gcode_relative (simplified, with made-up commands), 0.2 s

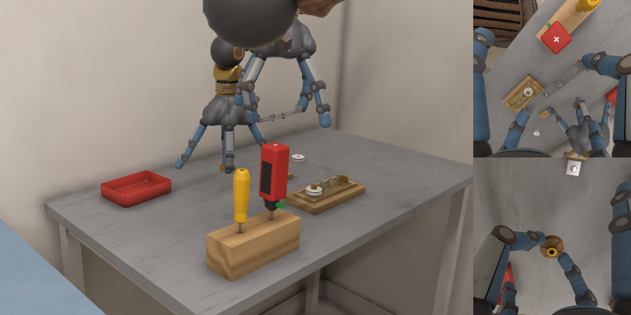R 550 -415 84, -1 0 -100, -12 99 0, 35, tips 0 -28 178, 123 0 175, 0 27 178, -123 0 175. L 439 -203 279, 0 0 -100, 71 71 0, 122, tips 0 71 179, 116 0 177, 0 -70 178, -116 0 177. Base. Camera 496 803 519, 2 -95 -32, -100 -3 2

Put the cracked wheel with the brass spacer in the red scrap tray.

T1 G91 G1 X46.5 Y4.8 Z-2.6 A0.0 B0.0 C-1.2 S20.2
T2 G91 G1 X0.0 Y0.0 Z0.0 A0.0 B0.0 C0.0 S107.2
